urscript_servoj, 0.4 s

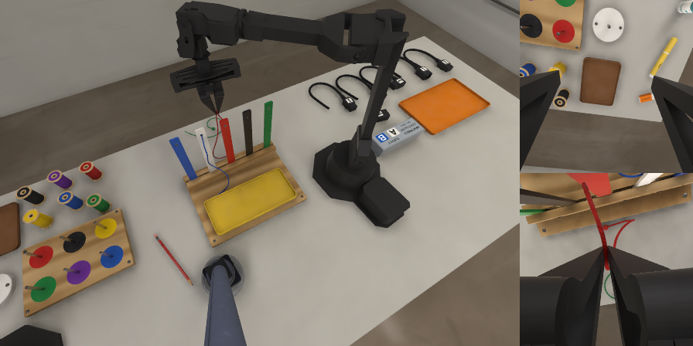R joints 45 9 80 6 97 61, 318 -183 214, -15 -1 -99, 27 96 -5, 2. L joints 1 -19 90 -1 110 1, 301 470 321, -3 2 -100, -1 100 2, 66. Camera -105 -36 651, 41 -27 -87, -55 -84 0
servoj([0.7821, 0.1653, 1.4023, 0.1053, 1.6865, 1.0608]) # right
rq_move(246) # right
servoj([0.0128, -0.3239, 1.5780, -0.0183, 1.9148, 0.0140]) # left
rq_move(0) # left

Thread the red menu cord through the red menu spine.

servoj([0.7888, 0.1652, 1.4142, 0.1087, 1.6738, 1.0664]) # right
rq_move(249) # right
